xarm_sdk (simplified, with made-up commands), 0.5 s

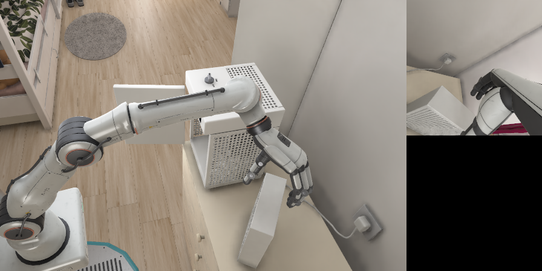R 769 -220 326, -14 -34 -93, 72 -68 14, 110, tips 22 -27 171, 30 104 178, 6 104 178, -18 105 173, -39 108 155. Camera 385 -548 1031, 26 62 -74, 94 -34 5
arm.set_servo_cartesian([768.8, -220.0, 326.4, 171.6, 19.6, 43.8])
arm.set_gripper_position(685)
arm.move_thumb(22.4, -26.9, 171.1)
arm.move_index(30.4, 104.4, 178.1)
arm.move_middle(5.7, 104.2, 177.8)
arm.move_ring(-18.3, 104.6, 173.2)
arm.move_little(-39.1, 107.9, 154.9)

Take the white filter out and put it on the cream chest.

arm.set_servo_cartesian([750.7, -219.5, 351.8, 171.7, 19.8, 43.8])
arm.set_gripper_position(689)
arm.move_thumb(22.2, -27.3, 171.4)
arm.move_middle(5.6, 103.3, 178.1)
arm.move_little(-39.5, 107.8, 154.6)
